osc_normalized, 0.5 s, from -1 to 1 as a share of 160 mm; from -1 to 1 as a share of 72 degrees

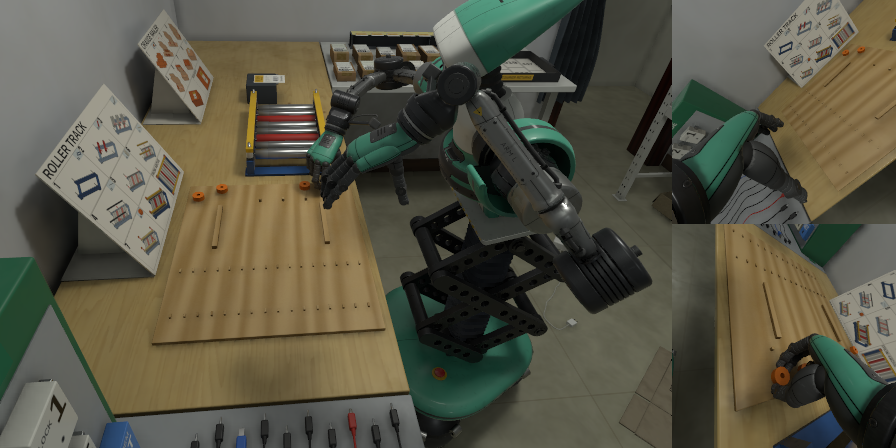R 430 -115 26, 1 1 -100, 61 79 1, 24, tips 15 27 125, 24 66 126, 6 66 126, -10 40 66, -22 39 60. L 419 344 302, 0 0 -100, -99 17 0, 96, tips 15 12 123, 21 -106 124, 4 -106 125, -13 -107 122, -28 -104 102. Base. Camera 550 924 710, -11 -78 -62, -99 11 4

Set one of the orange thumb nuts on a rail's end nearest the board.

[0.001, 0.000, 0.014, 0.000, 0.000, 0.000, 0.85, 0.006, 0.082, -0.029, -0.006, -0.027, -0.013, 0.000, -0.018, -0.016, 0.002, 0.000, -0.026, 0.008, 0.000, -0.025, 0.000, 0.000, 0.000, 0.000, 0.000, 0.000, -1.00, 0.000, 0.000, 0.000, 0.000, 0.000, 0.000, 0.000, 0.000, 0.000, 0.000, 0.000, 0.000, 0.000, 0.000, 0.000, 0.000, 0.000, 0.000]
